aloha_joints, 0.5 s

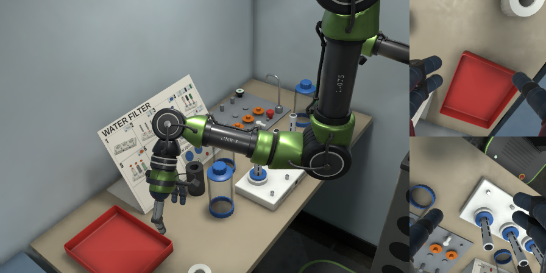R joints -3 -39 136 -31 -76 -123, 260 -260 1040, -2 3 -100, -63 78 4, 79, tips 0 -49 146, 12 47 147, -12 47 147. L joints 29 -7 111 -37 -95 -107, 353 441 1018, 1 -4 -100, -32 95 -4, 79, tips 0 49 146, 12 -48 147, -12 -48 147. Torso joints 833. Base. Camera -190 897 1774, 53 -59 -60, -77 -63 -6
[0.508, -0.120, 1.934, -0.643, -1.656, -1.865, 0.63, 0.000, 0.049, 0.146, 0.012, -0.048, 0.147, -0.012, -0.048, 0.147, -0.060, -0.673, 2.377, -0.540, -1.320, -2.154, 0.63, 0.000, -0.049, 0.146, 0.012, 0.047, 0.147, -0.012, 0.047, 0.147, 0.833, 0.000, 0.000, 0.000]

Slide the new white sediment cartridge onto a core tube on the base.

[0.793, -0.276, 1.874, -0.623, -1.378, -1.877, 0.63, 0.000, 0.049, 0.146, 0.012, -0.048, 0.147, -0.012, -0.048, 0.147, -0.061, -0.672, 2.377, -0.540, -1.321, -2.154, 0.63, 0.000, -0.049, 0.145, 0.012, 0.048, 0.147, -0.012, 0.048, 0.147, 0.833, 0.000, 0.000, 0.000]
